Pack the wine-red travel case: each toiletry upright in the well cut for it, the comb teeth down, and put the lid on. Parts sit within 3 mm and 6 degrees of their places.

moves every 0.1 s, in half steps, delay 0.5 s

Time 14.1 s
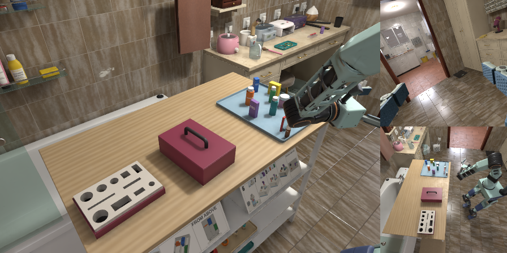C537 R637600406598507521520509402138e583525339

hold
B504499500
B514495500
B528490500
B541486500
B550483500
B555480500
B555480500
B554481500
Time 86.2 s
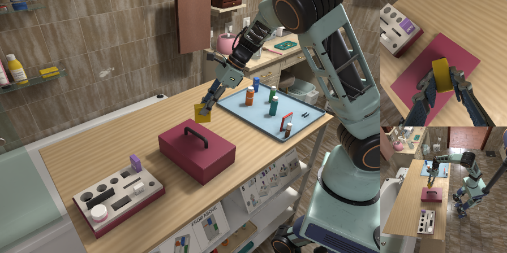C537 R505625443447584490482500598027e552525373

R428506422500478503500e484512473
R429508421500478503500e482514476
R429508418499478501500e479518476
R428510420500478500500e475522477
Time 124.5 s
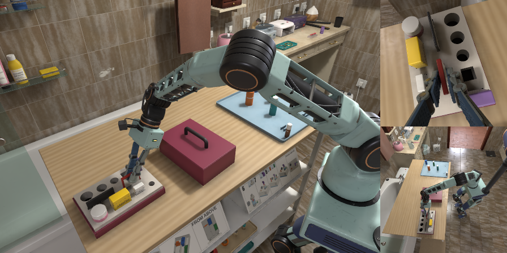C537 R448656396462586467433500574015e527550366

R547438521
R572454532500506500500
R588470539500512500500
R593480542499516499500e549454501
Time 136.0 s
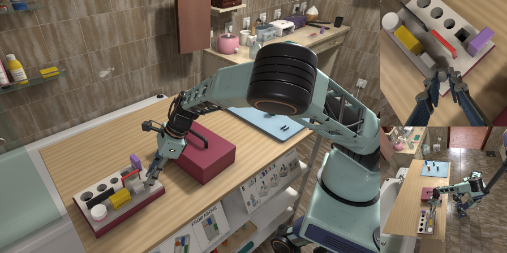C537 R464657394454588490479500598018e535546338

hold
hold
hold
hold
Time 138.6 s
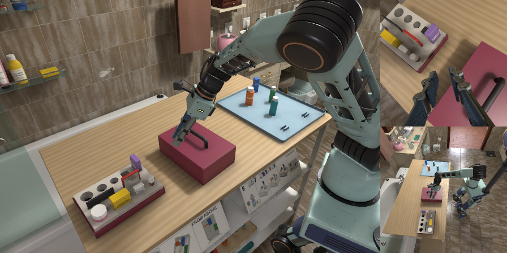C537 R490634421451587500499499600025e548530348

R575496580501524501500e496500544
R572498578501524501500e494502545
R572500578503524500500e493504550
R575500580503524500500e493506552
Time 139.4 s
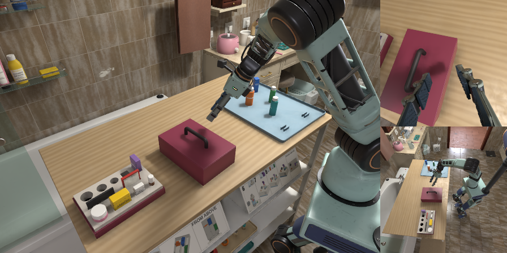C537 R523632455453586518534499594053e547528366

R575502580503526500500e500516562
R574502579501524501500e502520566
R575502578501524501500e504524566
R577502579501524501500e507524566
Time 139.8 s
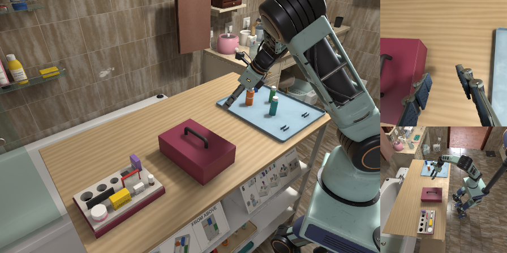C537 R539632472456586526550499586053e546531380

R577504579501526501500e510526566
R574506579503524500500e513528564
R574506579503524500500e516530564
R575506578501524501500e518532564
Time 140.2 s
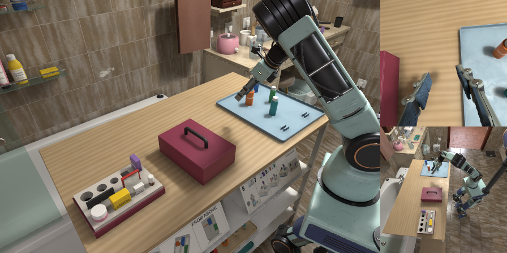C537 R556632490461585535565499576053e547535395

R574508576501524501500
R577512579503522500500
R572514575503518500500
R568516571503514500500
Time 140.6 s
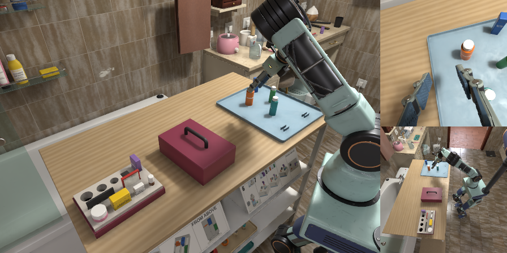C537 R573634507467585542578500563053e550541410

R557522559503508500500e534542554
R543524545501504501500
R524522527
R513516513503502500500
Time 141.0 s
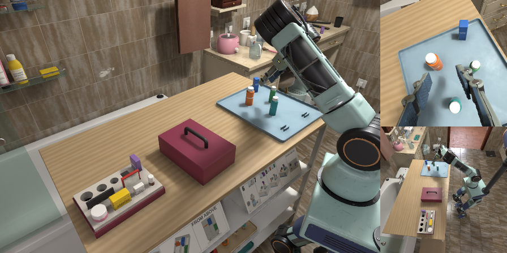C537 R591636526474585547587500549053e557549425

hold
R500502500
hold
hold
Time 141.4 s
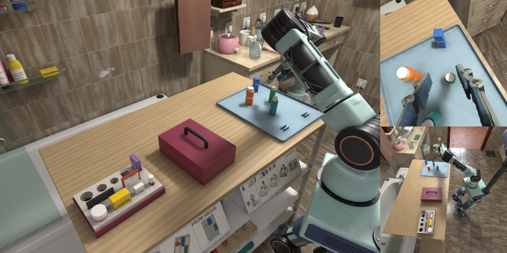C537 R599641534474584547589501546053e564557435

R500512500
R499526499
R499540499
R501542499
R501534499
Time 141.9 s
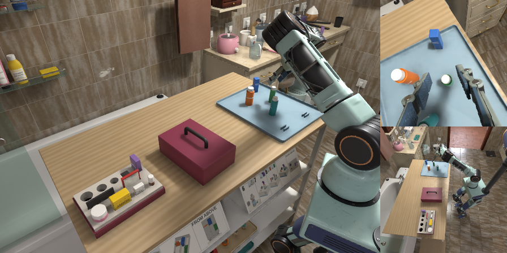C537 R599642534475584548589500546053e564557435

R500522500
R499518499
R499518499
R500518500
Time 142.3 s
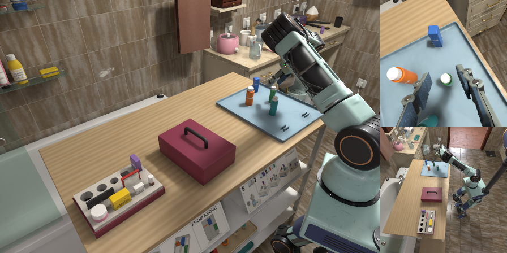C537 R599648534475584548589500546053e564560437

R500516500
R500510500
hold
hold
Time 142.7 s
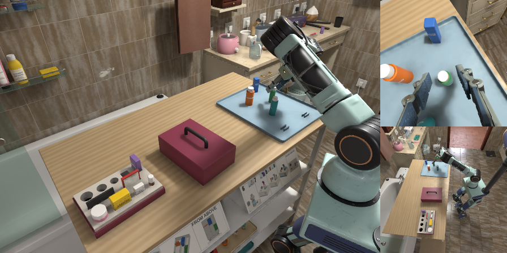C537 R599654534475584548589500546053e564562438

R501500499500500500465
hold
hold
hold
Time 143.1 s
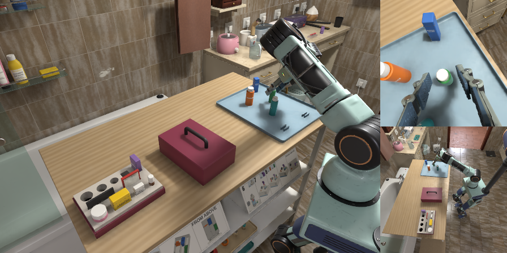C537 R599656534475584548589500546053e564564439

hold
hold
hold
hold
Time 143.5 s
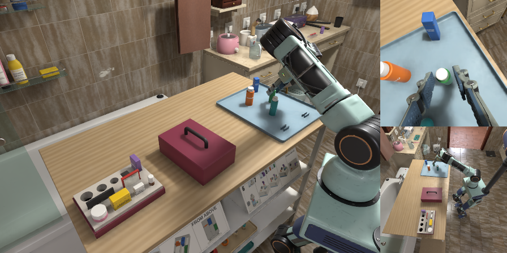C537 R599656534475584548589500546027e564563439

R500486503500500500490
R499466501
R490436493e487472479
R479418482
R458418466499498499500
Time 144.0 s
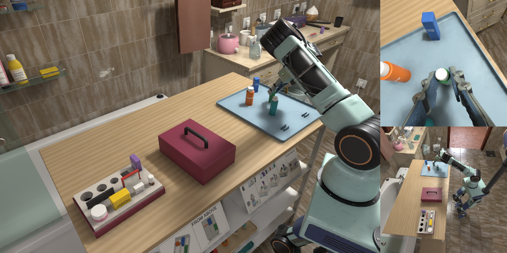C537 R599656534475584548589500546026e564563439

R441426452499496499500
R429442441500494500500
R422454436500492500500
R418466432499492501500e459462422
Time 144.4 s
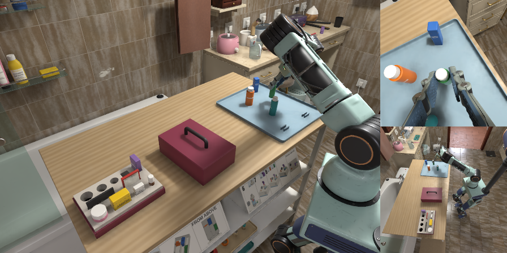C537 R597644532475584549589500546025e561557434

R416472431497492500500e460468421
R416478431499490499500e467470419
R415482429499490499500e473472417
R415484429499492501500e477476415
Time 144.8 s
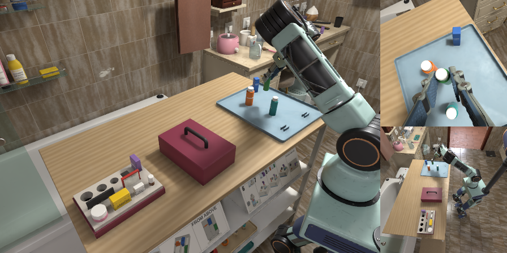C537 R583631520474583548587499549025e553545418

R414486428499492501500e480480415
R416490431500490500500e483484418
R414492431499490499500e486488418
R412492429497492500500e489492418
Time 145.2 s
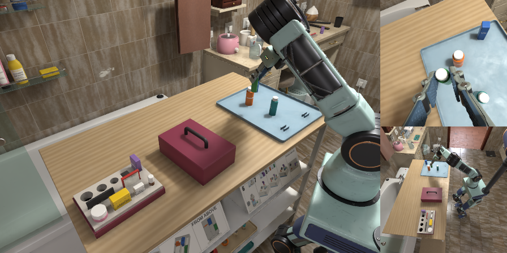C537 R564625505471584546584499554025e546538400

R415494429499492501500e490498419
R416496428500490500500e493500419
R416498431500490500500e494504424
R414498428499490501500e496508425
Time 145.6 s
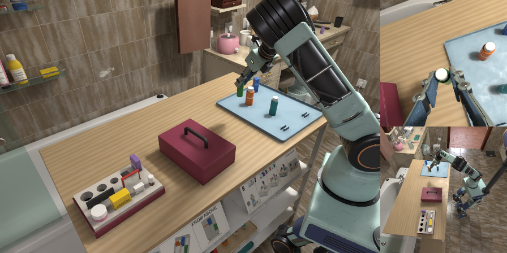C537 R543623488468584544580499560025e542534380

R415498429499492501500
R415500429500492500500
R414502428500490500500
R414502428500490500500e497520438
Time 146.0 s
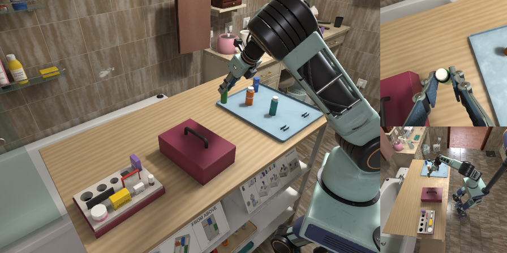C537 R527622474465584542576500565025e540535363

R418502432499492501500e496524442
R415502429499492501500
R415502429500492500500
R414504428500490500500
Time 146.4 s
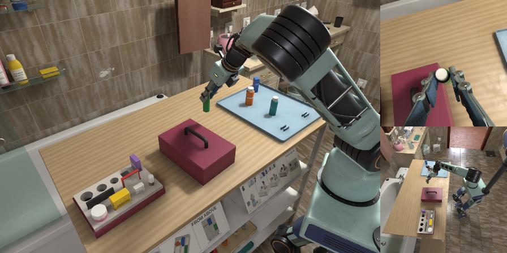C537 R508622459462584539572500569025e540537347

R414506428499490501500e499526459
R416508431499492501500e496530462
R415508429499490501500e496530465
R415508429501490501500e494530469
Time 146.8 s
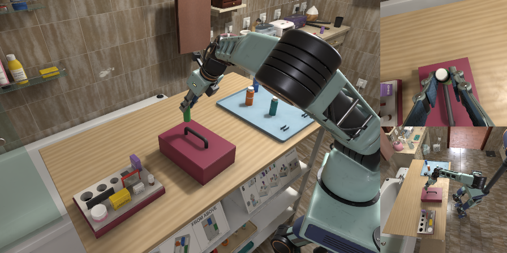C537 R489622444460584537568500573025e539543335

R415510429501492501500e493530473
R416514428499492501500e491532477
R415518429499492501500
R416520431499492501500
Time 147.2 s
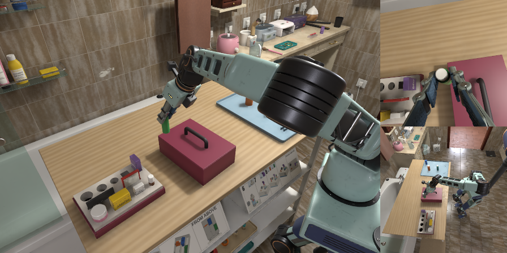C537 R470624428458584534563500578025e538550326

R419524434500492503500
R425536436
R432546444
R453556462500498500500
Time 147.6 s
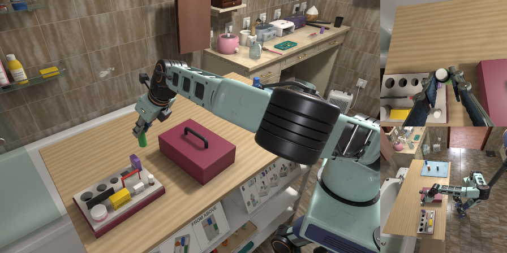C537 R449627410456584531558500582025e536557321

R477558483e486538497
R493546496
R500528500
R503512500
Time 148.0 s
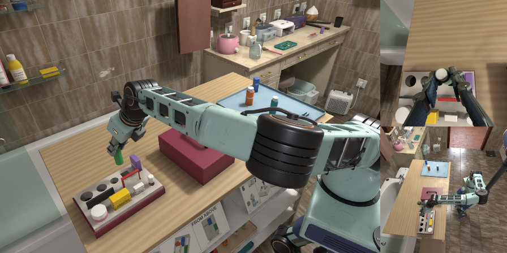C537 R435634398454584530555500583025e532567319

hold
hold
R500500500
hold
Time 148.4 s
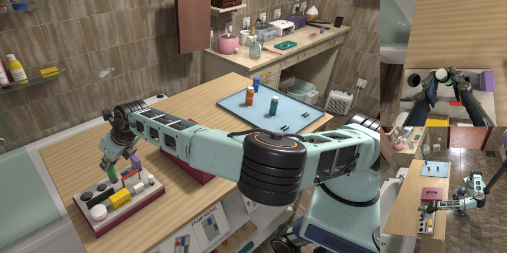C537 R432645396454584530555500584025e530573318

R501504501
R503508500
R503512500499502501500
R500512500
R500510500500500500500
R500510500
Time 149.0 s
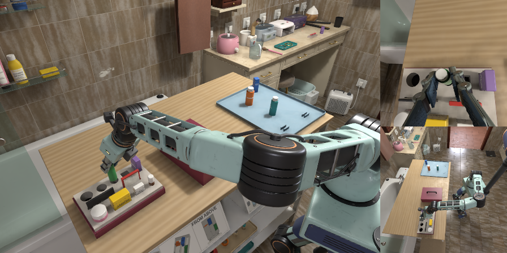C537 R432645396454584530555500584025e530573318

R501512501
R500510500
R500510500
R500510500
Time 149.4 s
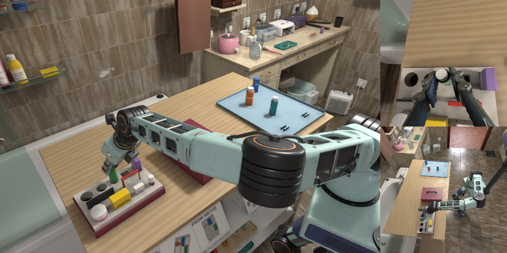C537 R432647396454584530555501583025e530574318

R500510500
R501510501
R501512501
R500512500
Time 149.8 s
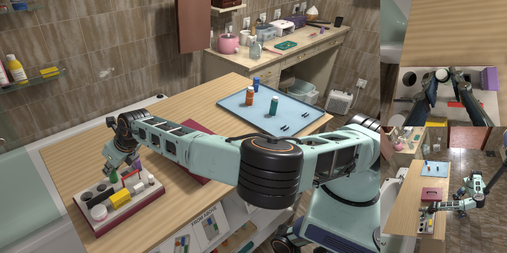C537 R432650396454584530555501584025e529575318

R500510500
R500510500
R501510501
R501510501
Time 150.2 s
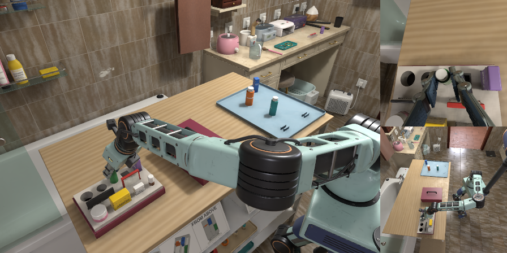C537 R432652396454584530555501584025e529575318

R501510501
hold
R500508500
hold
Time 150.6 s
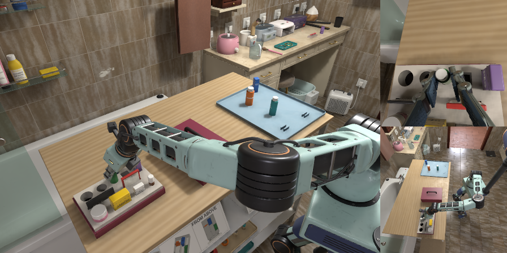C537 R432654396454584530555501584025e529577318

hold
R500504500500500500510
R500500500500500500507
R500486500
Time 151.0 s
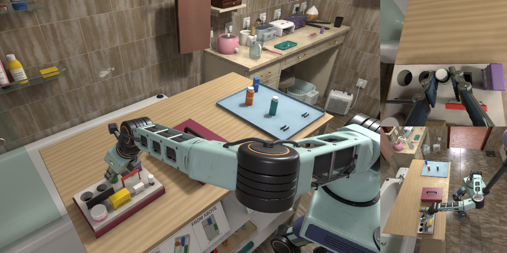C537 R432655396453583530555501584025e529577318

R500466500
R500444500e507482499
R500430503
R514436514
R530454532
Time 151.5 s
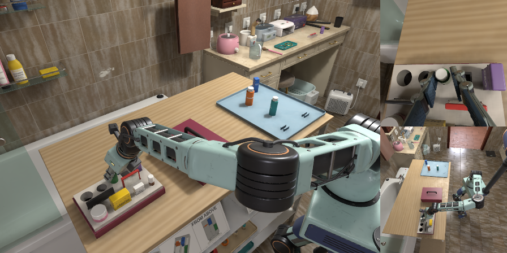C537 R432655396453583530555501584033e529576318

R548468556501502499500
R564480572501504499500
R569488578500506500500e501468521
R572490580500508500500e499474524
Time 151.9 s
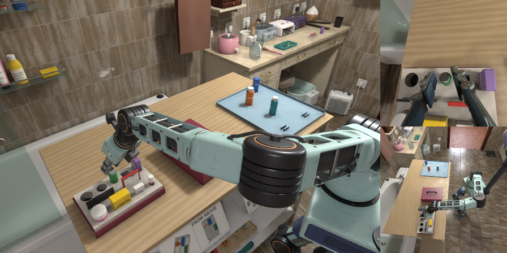C537 R434641397453583530555501584033e531570318

R572492580500512500500e497478525
R572492580499514499500
R571494576500512497500
R571496579501512499500
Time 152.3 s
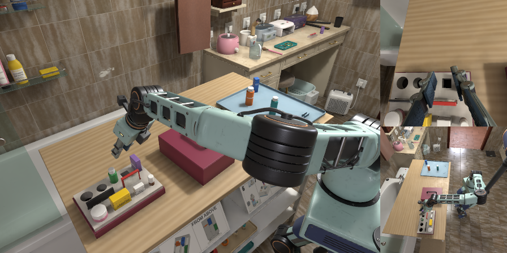C537 R446636412454583531557501582033e532562322

R572496580501512499500e490488535
R572496580500512500519e489490540
R572498580500514500500
R571498579501514499500
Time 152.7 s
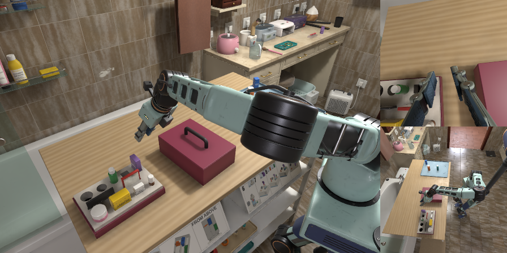C537 R460634427457584534563501577033e532556329

R572498580501512499500
R572498580500512500500e487494555
R574500579500514500500
R571500579501514499500
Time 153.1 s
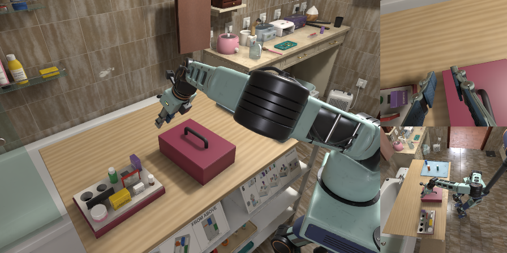C537 R478634447460583538571501571043e530553338

R572500580501512499500
R571500579500512500500e494500565
R572500580501512501500e494504568
R572500580503512500500e496506569
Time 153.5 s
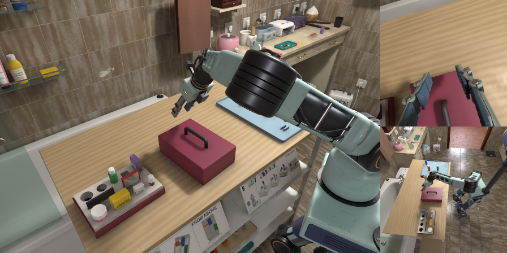C537 R494633464465583542577501564052e528551350

R571500579501514499500e500506571
R569500578500514500500e503508574
R571500579500512500500e504512575
R574502579501512501500e510512575
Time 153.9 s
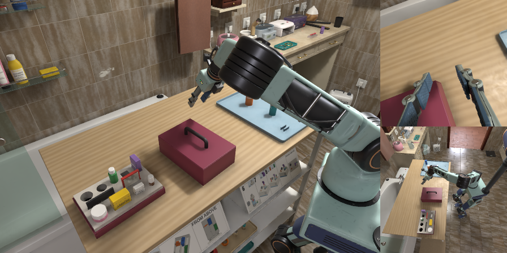C537 R510633482469583545583500556052e526551365

R574502579501512501500e514514576
R571502579503512500500
R571502579501514499500
R571504579500514500500
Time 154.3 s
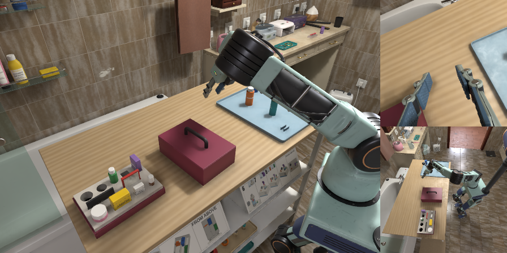C537 R524633497473583548587500549052e527553382

R571504579501512501500e527524575
R571504579503512500500e528528573
R572504580503512500500e534530573
R572508578503512500500
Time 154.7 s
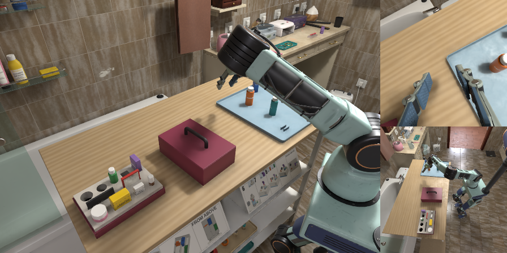C537 R540634514477583551591500541052e531556399

R572510578501512501500
R571510579501510501500
R572512580503508500500
R567516575503506500500
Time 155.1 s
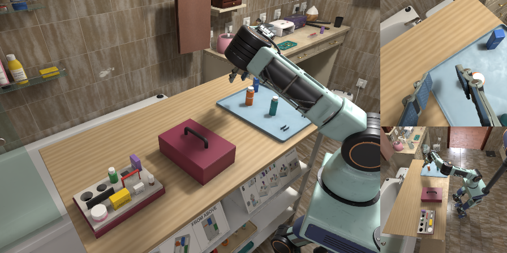C537 R555635532482583553595500532052e538562416

R554520562
R543522548503502500500
R526520531
R510516516
